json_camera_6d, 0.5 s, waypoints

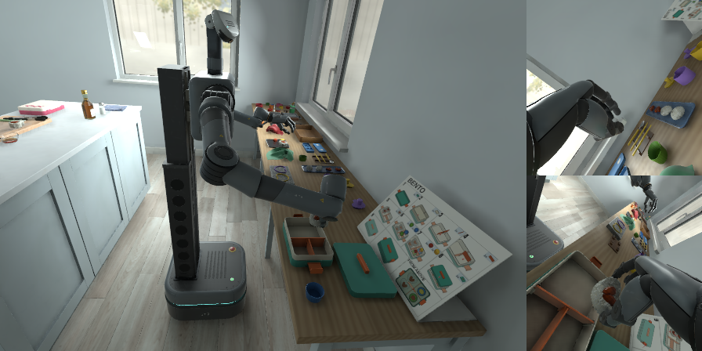R 210 154 934, 12 86 50, -6 -49 87, 42, tips 16 7 123, 27 87 125, 6 44 69, -13 41 61. L 170 -279 1573, 61 67 42, -75 32 57, 13, tips 17 -32 124, 25 -62 124, 6 -62 124, -13 -40 66. Base. Camera 669, 8 -88 -46
{"right": {"position": [0.210, 0.154, 0.934], "rotation": [-0.991, 0.137, 0.006, -0.063, -0.494, 0.867], "gripper": 0.042, "thumb": [0.016, 0.007, 0.123], "index": [0.027, 0.087, 0.125], "middle": [0.006, 0.044, 0.069], "ring": [-0.013, 0.041, 0.061]}, "left": {"position": [0.170, -0.279, 1.573], "rotation": [-0.248, 0.665, -0.704, -0.755, 0.323, 0.571], "gripper": 0.013, "thumb": [0.017, -0.032, 0.124], "index": [0.025, -0.062, 0.124], "middle": [0.006, -0.062, 0.124], "ring": [-0.013, -0.040, 0.066]}, "base": [0.000, 0.000, 0.000]}

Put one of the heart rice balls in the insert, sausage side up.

{"right": {"position": [0.203, 0.175, 0.972], "rotation": [-0.940, -0.038, 0.338, 0.318, -0.448, 0.836], "gripper": 0.027, "thumb": [0.017, 0.010, 0.123], "index": [0.027, 0.083, 0.125], "middle": [0.006, 0.044, 0.069], "ring": [-0.013, 0.041, 0.062]}, "left": {"position": [0.170, -0.279, 1.573], "rotation": [-0.248, 0.665, -0.704, -0.754, 0.323, 0.571], "gripper": 0.013, "thumb": [0.016, -0.032, 0.124], "index": [0.025, -0.062, 0.124], "middle": [0.006, -0.062, 0.124], "ring": [-0.013, -0.041, 0.066]}, "base": [0.000, 0.000, 0.000]}
